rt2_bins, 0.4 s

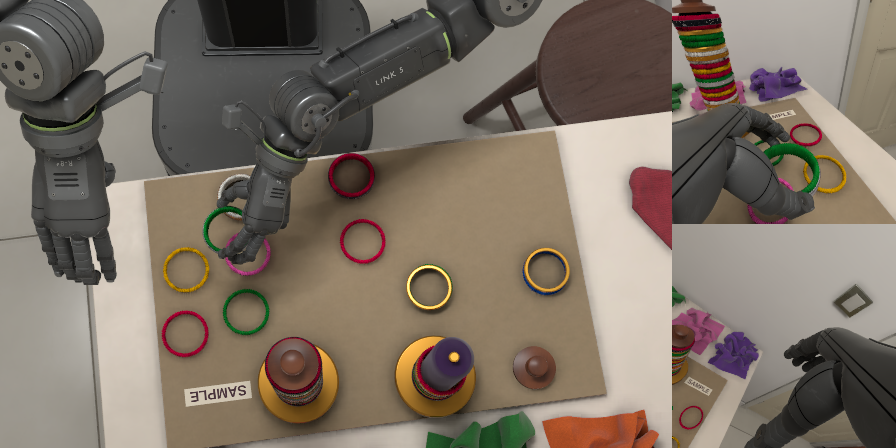R 563 -81 468, 0 0 -100, 100 0 0, 81, tips 13 -10 103, 18 89 104, 3 90 105, -11 90 102, -24 88 86. L 474 -7 98, 12 -61 -78, -99 -13 -6, 57, tips 13 -7 105, 20 -76 106, 5 -78 105, -8 -35 49, -18 -34 45. Camera 802 122 1370, -25 1 -97, 2 100 1

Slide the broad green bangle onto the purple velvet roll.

0 128 128 128 128 128 128 0 128 128 128 128 128 128 128 128 128 128 128 128 128 128 128 164 179 167 127 127 156 120 128 128 128 128 128 128 128 128 128 128 128 128 128 128 128
